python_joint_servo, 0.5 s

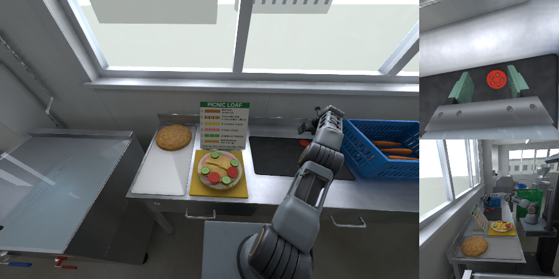R joints 36 68 31 14 62 -37, 658 -378 84, 40 -3 -91, -5 -100 1, 67. Torso joints 519. Base. Camera 21 170 648, 70 3 -72, 4 -100 0
arm.servo_j([0.621, 1.180, 0.535, 0.243, 1.077, -0.650])
arm.gripper.move(0.067)
torso.move(0.519)
base.move(0.000, 0.000, 0.000)

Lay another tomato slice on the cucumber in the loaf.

arm.servo_j([0.648, 1.192, 0.695, 0.283, 0.916, -0.733])
